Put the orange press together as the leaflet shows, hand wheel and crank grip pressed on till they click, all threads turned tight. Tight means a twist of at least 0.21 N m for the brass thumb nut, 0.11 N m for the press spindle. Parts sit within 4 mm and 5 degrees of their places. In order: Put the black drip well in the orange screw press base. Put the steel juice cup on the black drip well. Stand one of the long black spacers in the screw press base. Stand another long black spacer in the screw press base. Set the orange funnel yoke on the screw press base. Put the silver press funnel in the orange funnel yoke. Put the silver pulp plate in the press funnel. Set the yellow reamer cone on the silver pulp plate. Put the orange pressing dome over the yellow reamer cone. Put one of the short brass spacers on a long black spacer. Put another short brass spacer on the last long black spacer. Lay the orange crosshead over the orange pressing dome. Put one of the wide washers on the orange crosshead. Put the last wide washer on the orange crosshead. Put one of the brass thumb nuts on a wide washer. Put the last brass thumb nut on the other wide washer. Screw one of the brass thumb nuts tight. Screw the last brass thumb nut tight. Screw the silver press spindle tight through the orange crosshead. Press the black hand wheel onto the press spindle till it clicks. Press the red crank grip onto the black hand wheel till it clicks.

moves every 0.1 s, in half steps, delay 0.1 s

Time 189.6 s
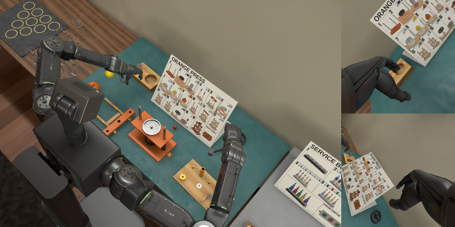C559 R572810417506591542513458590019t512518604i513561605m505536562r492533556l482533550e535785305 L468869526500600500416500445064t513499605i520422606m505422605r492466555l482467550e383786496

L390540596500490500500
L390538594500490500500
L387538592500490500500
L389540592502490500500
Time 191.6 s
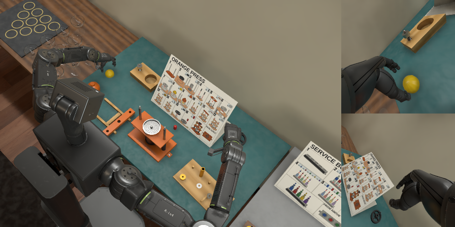C559 R572810417506591541513458590019t512518604i513561605m505536562r492533556l482533550e535786305 L432889560500600500423500436064t513499605i520422606m505422605r492466555l482467550e374803492

hold
hold
L501510492
L501526492
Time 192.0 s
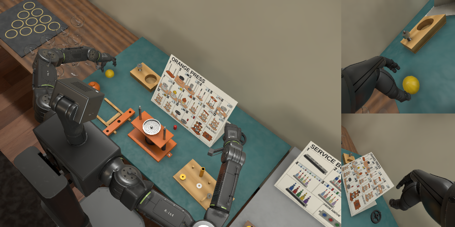C559 R572810417506591541513458590019t512518604i513561605m505536562r492533556l482533550e535786305 L432888560500600500423500436064t513499605i520422606m505422605r492466555l482467550e374803492

L503540492
L501546492
L501546490
L499540490
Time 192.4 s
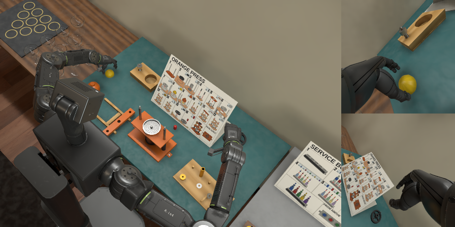C559 R572810417506591541513458590019t512518604i513561605m505536562r492533556l482533550e535786305 L433895560500600500423500436064t513499605i520422606m505422605r492466555l482467550e377807492

L499528490
hold
hold
hold
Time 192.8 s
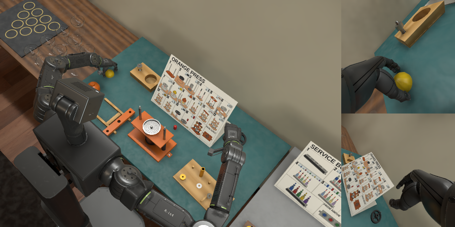C559 R572810417506591541513458590019t512518604i513561605m505536562r492533556l482533550e535786305 L433900560500600500423500436064t513499605i520422606m505422605r492466555l482467550e380812491

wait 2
L497494490
L497498490
L495502490
L495506490
L497506490
